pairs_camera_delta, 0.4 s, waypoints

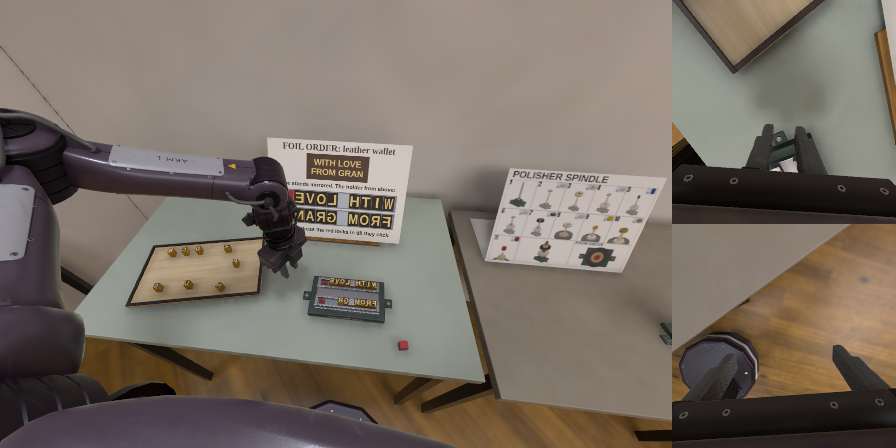R 660 404 403, 0 65 76, 83 43 -37, 110. L -121 116 648, 0 66 75, 57 -62 54, 24. Base. Head 11 49. Camera 655, 0 -66 -75

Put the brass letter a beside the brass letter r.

R: position x=+0 y=+0 z=+0 rotation rx=+0.0 ry=+0.0 rz=-0.1 | L: position x=-122 y=-50 z=+43 rotation rx=+0.1 ry=+18.7 rz=+21.4 | base forward=+0 left=+0 turn_left=+0.0 | head pan=-0.2 tilt=+0.0
